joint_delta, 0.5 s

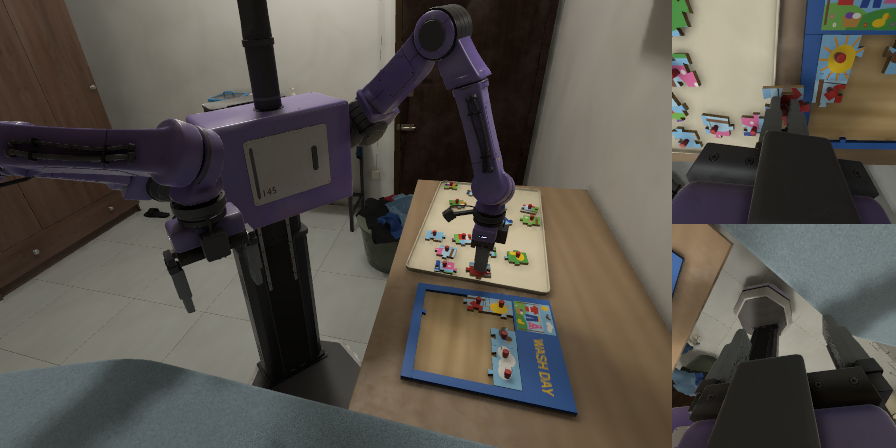R joints 155 63 42 127 86 104 -161, 381 -248 295, 0 0 -100, 0 -100 0, 94. L joints 141 9 -14 121 10 -23 14, 399 351 77, -1 0 -100, 49 -87 -1, 11. Torso joints 752. Base. Camera 858 -318 649, -75 43 -50, 53 84 -7

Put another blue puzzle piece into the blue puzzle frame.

L462502614425340451288489 B500500500
